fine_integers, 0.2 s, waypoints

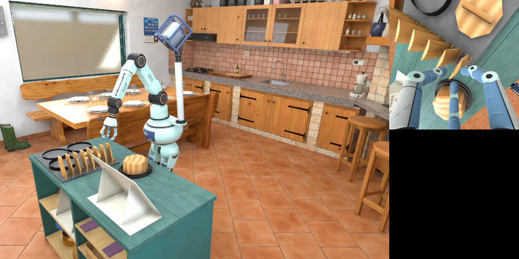R 495 78 188, 28 0 -96, -96 -1 -28, 30, tips 0 -24 146, 20 11 146, -20 11 146. Base. Camera 1349 1705 897, -69 -65 -34, -69 72 3
49501,7808,18833,-20783,20557,-3018,3047,0,-2379,14649,1994,1134,14642,-2000,1132,14644,0,0,0

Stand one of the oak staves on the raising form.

49154,8168,15333,-20808,20584,-3029,797,0,-1128,14651,968,519,14647,-974,516,14650,-8,6,0
